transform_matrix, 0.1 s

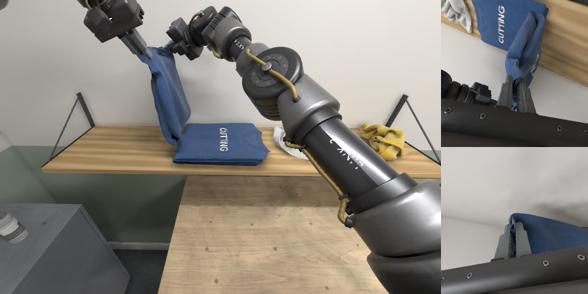R 879 -63 834, 77 55 -31, 15 -63 -76, 7. L 694 10 840, 38 -44 -81, 34 88 -32, 9. Base. Head -17 34. Camera 135 -25 906, 79 -24 -56, -29 -96 0
right matrix: 0.617 0.149 0.773 0.879 -0.540 -0.635 0.553 -0.063 0.573 -0.758 -0.311 0.834; gripper: 0.007
left matrix: -0.860 0.339 0.381 0.694 0.152 0.884 -0.443 0.010 -0.487 -0.323 -0.812 0.840; gripper: 0.009
base: 0.000 0.000 0.000
head: -0.299 0.600

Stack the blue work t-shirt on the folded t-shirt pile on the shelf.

right matrix: 0.614 0.151 0.774 0.879 -0.540 -0.635 0.552 -0.064 0.575 -0.758 -0.308 0.834; gripper: 0.004
left matrix: -0.861 0.338 0.381 0.693 0.151 0.884 -0.443 0.009 -0.487 -0.324 -0.811 0.841; gripper: 0.005
head: -0.297 0.602
